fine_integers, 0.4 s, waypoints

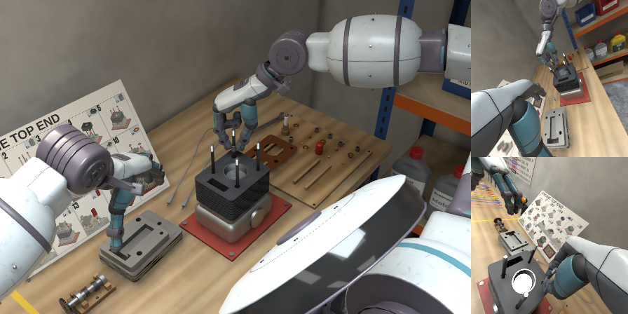R 671 -351 1009, -8 11 -99, 83 56 0, 0, tips 23 44 153, 24 72 154, 9 55 81. L 618 -41 1048, 1 0 -100, -49 87 0, 119, tips 21 31 142, 30 -147 143, 6 -148 143. Base. Camera -30 322 1786, 55 -53 -65, -70 -71 -1
67139,-35096,100872,-14108,-26719,-925,0,2271,4443,15324,2431,7229,15446,850,5472,8081,61762,-4068,104751,-7896,30324,29,11900,2110,3060,14159,3024,-14693,14256,618,-14755,14333,0,0,0

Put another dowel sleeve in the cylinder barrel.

67213,-35232,99311,-14100,-26744,-967,0,2256,5054,15144,2506,6677,15284,847,5472,8068,61768,-4134,104708,-7896,30330,37,11900,2106,3059,14158,3030,-14690,14260,621,-14753,14338,-3,-12,0
